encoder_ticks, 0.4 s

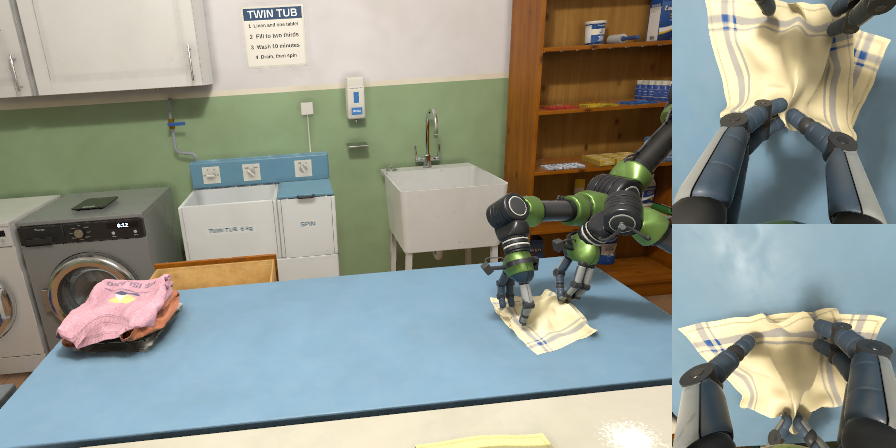R joints -16 45 53 37 -87 107, 694 19 886, 0 -2 -100, 2 -100 2, 64, tips 0 -41 146, 12 40 147, -12 40 146. L joints -20 13 108 27 -88 115, 572 18 914, 32 6 -94, 10 -99 -3, 0, tips 0 11 146, 12 -5 148, -12 -5 146. Torso joints 597. Base. Camera 1191 999 1458, -8 -95 -31, -99 10 -6
1867,2561,2654,2470,1056,3263,64,0,-41,146,12,40,147,-12,40,146,1825,2199,3277,2355,1047,3359,0,0,11,146,12,-5,148,-12,-5,146,597,0,0,2048

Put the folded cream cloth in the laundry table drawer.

1869,2559,2658,2468,1058,3270,65,0,-41,145,12,40,147,-12,40,146,1825,2199,3277,2355,1047,3359,0,0,-3,140,12,8,142,-12,4,142,597,0,0,2048
